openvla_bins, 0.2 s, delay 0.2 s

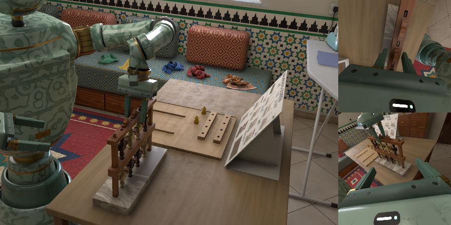R -330 59 906, 84 15 51, 40 45 -80, 110. L -105 12 1078, -12 94 32, -94 -21 27, 40. Base. Camera 752, 6 -89 -46

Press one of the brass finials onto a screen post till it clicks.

128 128 128 128 128 128 255 136 103 134 130 134 131 92 128 128 128
